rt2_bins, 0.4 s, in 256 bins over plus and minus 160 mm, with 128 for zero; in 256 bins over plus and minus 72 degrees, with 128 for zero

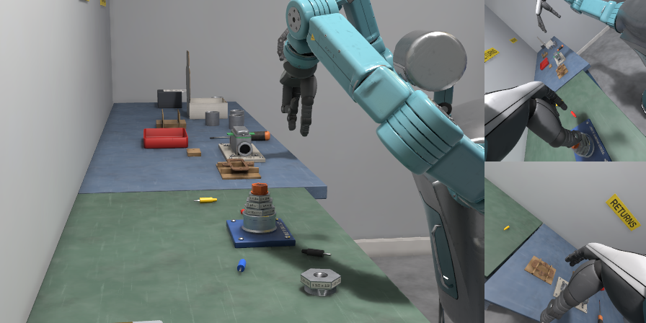R 452 -360 307, 0 0 -100, 100 0 0, 96, tips 15 -12 123, 21 106 124, 4 106 125. L 487 175 208, 0 0 -100, -29 96 0, 33, tips 16 -14 124, 15 -79 125, 7 -43 74. Base. Camera 532 1425 397, 4 -98 -20, -100 -5 0

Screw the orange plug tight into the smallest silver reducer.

1 128 128 128 128 128 128 0 128 128 128 128 128 128 128 128 128 128 128 128 128 128 128 168 128 128 128 128 128 128 128 128 128 128 128 128
